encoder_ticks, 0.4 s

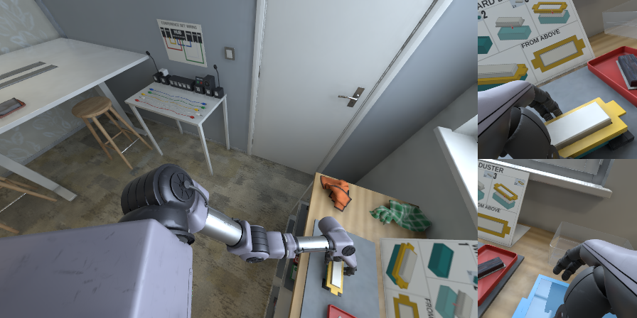R joints -23 3 131 -4 -65 45, 376 -280 159, 23 32 -92, 82 -57 1, 68, tips 15 5 124, 24 88 125, 5 88 125, -11 41 66, -27 38 60. L joints 28 -10 59 24 -62 -30, 590 71 47, -14 -24 -96, -85 53 -1, 57, tips 15 -10 124, 24 -82 125, 5 -82 125, -12 -43 56, -28 -40 50. Torso joints 524. Base. Camera 170 74 870, 8 61 -79, 99 -13 0
1786,2080,3535,1997,1310,2562,68,15,5,124,24,88,125,5,88,125,-11,41,66,-27,38,60,2371,1936,2724,2320,1337,1705,57,15,-10,124,24,-82,125,5,-82,125,-12,-43,56,-28,-40,50,524,0,0,2048

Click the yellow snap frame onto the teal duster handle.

1786,2080,3535,1997,1310,2562,67,15,6,124,24,88,125,5,87,125,-11,41,66,-27,38,59,2370,1936,2725,2320,1337,1704,74,15,-2,124,25,-92,125,5,-92,125,-12,-40,62,-28,-39,54,524,0,0,2048
